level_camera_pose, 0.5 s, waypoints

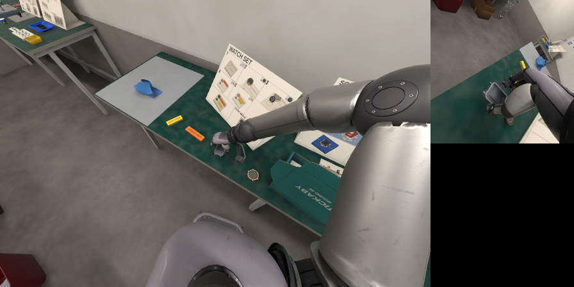R 17 529 291, 0 100 1, -92 0 39, 23, tips 13 13 104, 13 60 106, 5 38 52, -8 36 46. Base. Head 18 59. Camera 598, 0 85 52, 100 0 0
R504632323500600501408500539023t500500500i500500500m500500500r500500500 B500500500 E500500

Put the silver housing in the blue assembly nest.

R484619291500600500408500539008t501510499i501491498 E500499
